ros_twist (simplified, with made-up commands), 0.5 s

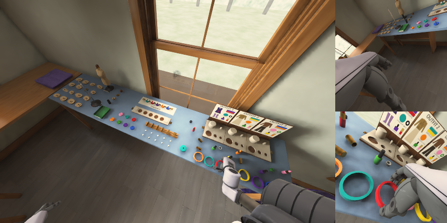R 121 -449 32, 0 0 -100, 33 -94 0, 66, tips 15 4 125, 24 84 125, 5 85 125, -11 40 62, -27 38 56. L 430 400 239, 0 0 -100, -100 0 0, 96, tips 15 12 123, 26 -105 124, 5 -106 125, -16 -106 122, -40 -102 103. Base. Camera 219 -43 908, 47 -35 -81, -59 -81 0

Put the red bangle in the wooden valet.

right_twist: {linear: {x: 0.134, y: -0.105, z: 0.109}, angular: {x: -0.01, y: 0.00, z: -0.44}}
right_gripper: {position: 0.051}
right_thumb: {thumb_x: 0.000, thumb_y: 0.000, thumb_z: 0.000}
right_index: {index_x: 0.000, index_y: 0.000, index_z: 0.000}
right_middle: {middle_x: 0.000, middle_y: -0.002, middle_z: 0.001}
right_ring: {ring_x: 0.000, ring_y: 0.002, ring_z: -0.009}
right_little: {little_x: 0.000, little_y: 0.001, little_z: -0.004}
left_twist: {linear: {x: 0.000, y: 0.000, z: 0.000}, angular: {x: 0.00, y: 0.00, z: 0.00}}
left_gripper: {position: 0.096}
left_thumb: {thumb_x: 0.000, thumb_y: 0.000, thumb_z: 0.000}
left_index: {index_x: 0.000, index_y: 0.000, index_z: 0.000}
left_middle: {middle_x: 0.000, middle_y: 0.000, middle_z: 0.000}
left_ring: {ring_x: 0.000, ring_y: 0.000, ring_z: 0.000}
left_little: {little_x: 0.000, little_y: 0.000, little_z: 0.000}
cmd_vel: {linear: {x: 0.000, y: 0.000}, angular: {z: 0.000}}
